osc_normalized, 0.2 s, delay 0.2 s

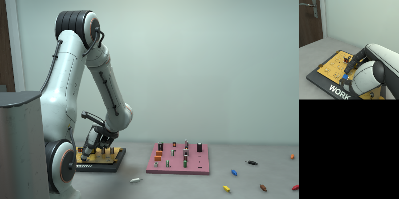R 662 105 55, 1 49 -87, 97 21 13, 6, tips 30 45 176, 30 87 178, 8 57 91, -14 53 83, -30 54 77. Base. Camera -658 -344 593, 96 14 -23, 13 -99 -3

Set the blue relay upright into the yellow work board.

[-0.004, 0.007, 0.014, -0.193, 0.026, -0.029, 0.89, 0.000, 0.000, 0.000, 0.000, 0.000, 0.000, 0.000, 0.000, 0.000, 0.000, 0.000, 0.000, 0.000, 0.000, 0.000, 0.000, 0.000, 0.000]
